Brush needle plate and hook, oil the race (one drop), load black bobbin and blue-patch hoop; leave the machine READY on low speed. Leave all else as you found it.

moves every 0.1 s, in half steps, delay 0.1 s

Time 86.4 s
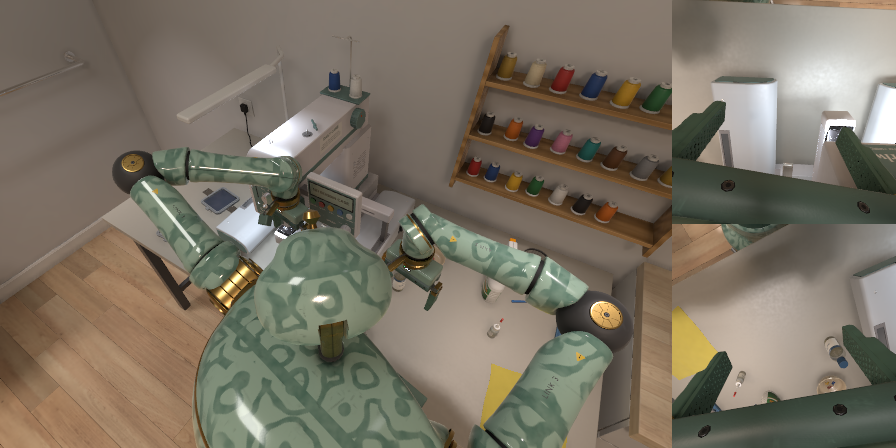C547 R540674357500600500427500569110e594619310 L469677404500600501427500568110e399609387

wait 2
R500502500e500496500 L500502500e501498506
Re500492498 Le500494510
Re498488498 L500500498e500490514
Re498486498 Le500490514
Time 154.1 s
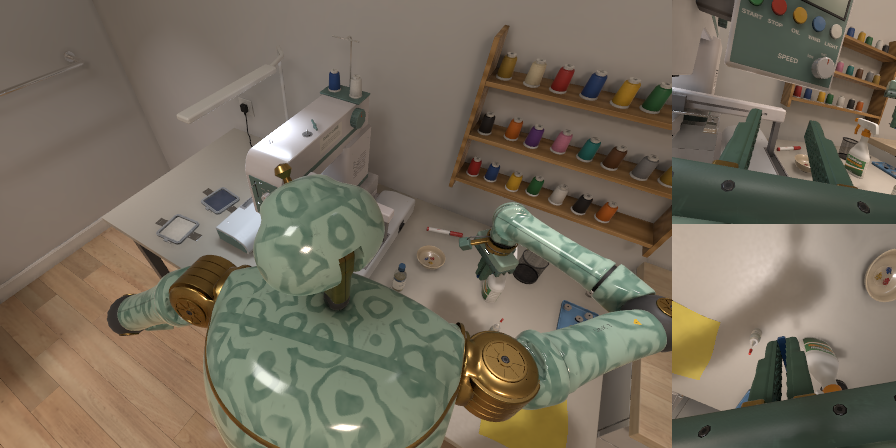C547 R601691380500600500475500597007e633632314 L482694401572474564567500425044e381678346

R607482496
R608498493
R608516493
R605532496502500498500
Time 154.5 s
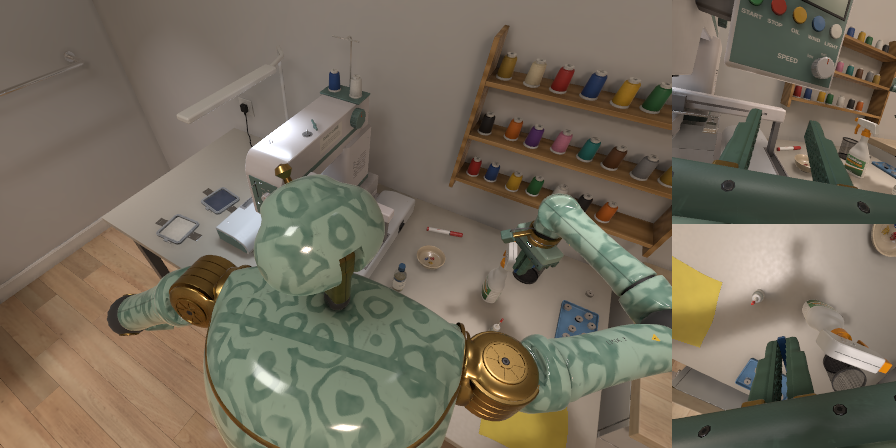C547 R625688378499600499475500597007e634633307 L482694401572474564567500425044e381678346

R593554498
R580572496
R570584497
R562586498
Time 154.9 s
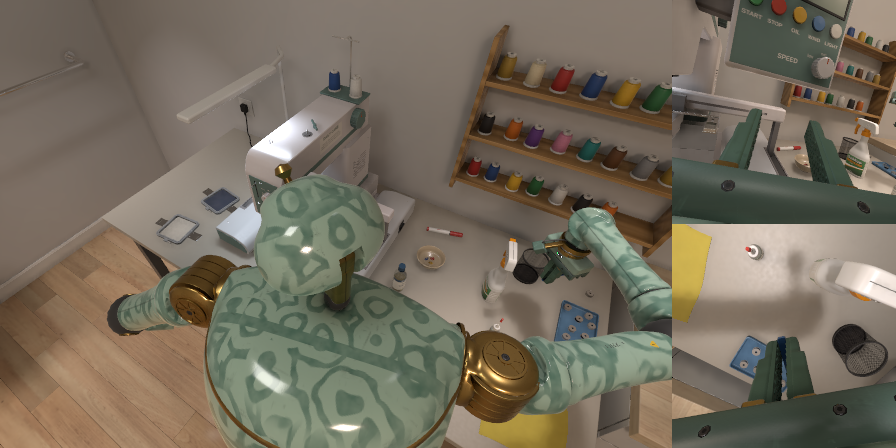C547 R646704377499600500475500597007e634638307 L482694401572474564567500425044e381678346

R546572499
R530550499
R514526500
hold
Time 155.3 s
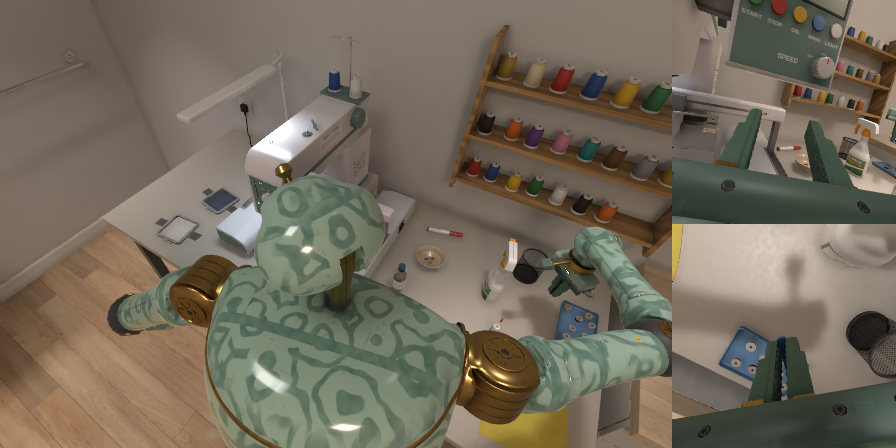C547 R654715377500600500475500597007e633642310 L482694401572474564567500425044e381678346

hold
hold
R497524505
R493552509500498502500
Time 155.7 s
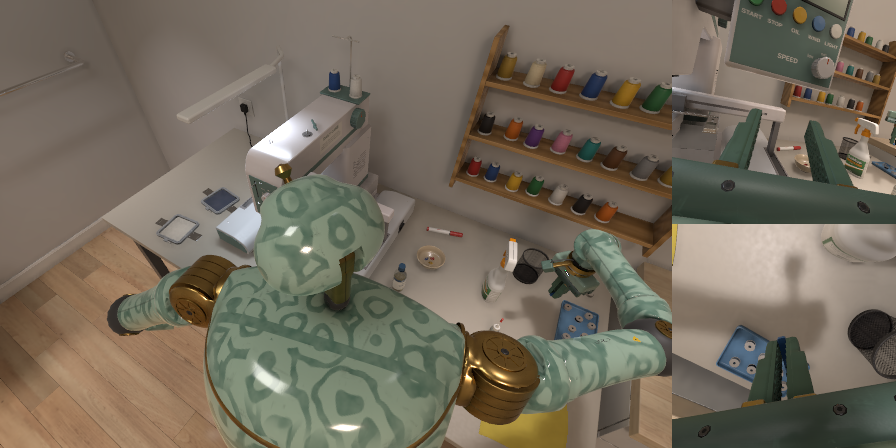C547 R654717377500600500475500597007e633643311 L482694401572474564567500425044e381678346

R492574513500496500500
R492588515500496500500
R490596516e476542542
R490594516502498500500
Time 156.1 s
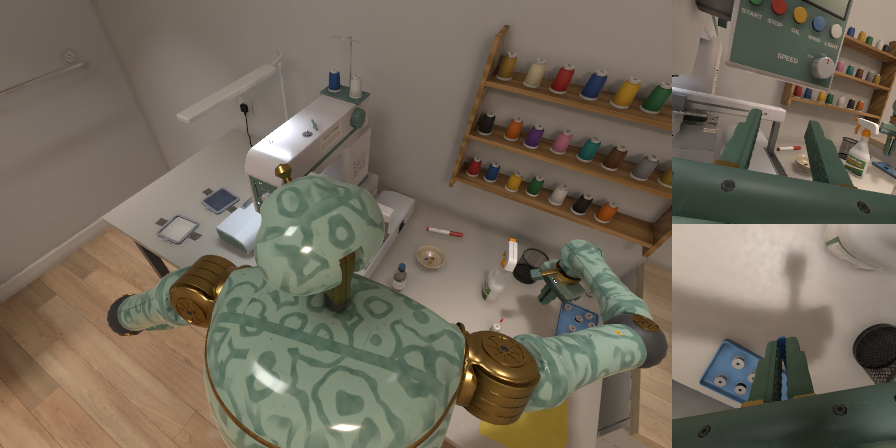C547 R652736380499600499472500596007e629652319 L482694401572474564567500425044e381678346

R492582513502498498500
R493566509502498498500
R497544505
R498526502
